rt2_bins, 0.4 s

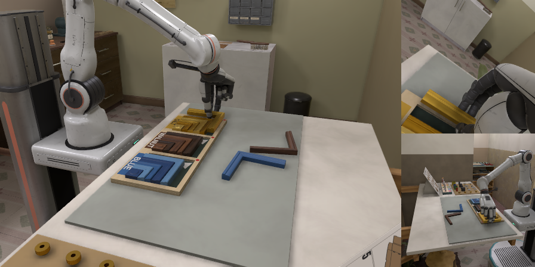R 464 196 47, 1 5 -100, 3 100 6, 19, tips 22 46 176, 34 86 178, 9 87 178, -14 61 80, -31 60 72. Base. Camera 767 -878 472, -28 86 -42, 95 31 0

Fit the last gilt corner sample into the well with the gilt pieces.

0 128 128 126 129 128 130 205 127 117 131 129 135 129 128 135 130 128 127 128 128 128 128 128 128 128
